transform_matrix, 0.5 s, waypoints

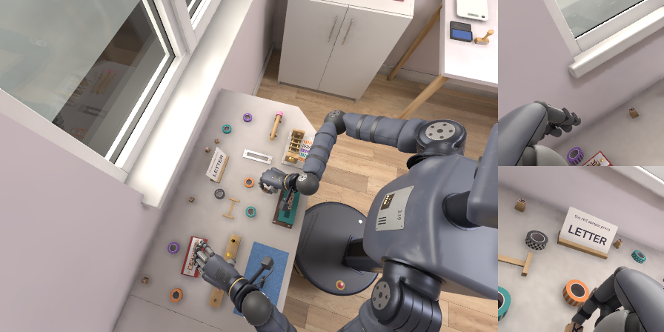R 483 31 825, 14 15 -98, 98 -19 10, 4, tips 15 32 124, 16 57 125, 7 44 67, -10 40 59, -21 40 54. L 520 322 934, 36 -22 -91, -93 1 -37, 96, tips 15 12 123, 21 -106 124, 4 -106 125, -13 -107 122, -28 -104 102. Base. Camera 407 282 1720, 18 -32 -93, -90 -44 -2
right matrix: 0.173 0.976 0.135 0.483 0.969 -0.193 0.153 0.031 0.176 0.105 -0.979 0.825; gripper: 0.004; thumb: 0.015 0.032 0.124; index: 0.016 0.057 0.125; middle: 0.007 0.044 0.067; ring: -0.010 0.040 0.059; little: -0.021 0.040 0.054
left matrix: -0.088 -0.930 0.357 0.520 -0.974 0.006 -0.225 0.322 0.207 -0.368 -0.906 0.934; gripper: 0.096; thumb: 0.015 0.012 0.123; index: 0.021 -0.106 0.124; middle: 0.004 -0.106 0.125; ring: -0.013 -0.107 0.122; little: -0.028 -0.104 0.102
base: 0.000 0.000 0.000

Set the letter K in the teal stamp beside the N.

right matrix: -0.421 0.907 0.015 0.463 0.891 0.410 0.194 0.037 0.170 0.095 -0.981 0.847; gripper: 0.000; thumb: 0.017 0.043 0.120; index: 0.018 0.045 0.121; middle: 0.007 0.044 0.063; ring: -0.010 0.041 0.057; little: -0.021 0.041 0.051
left matrix: -0.088 -0.930 0.357 0.519 -0.975 0.006 -0.224 0.321 0.206 -0.368 -0.907 0.933
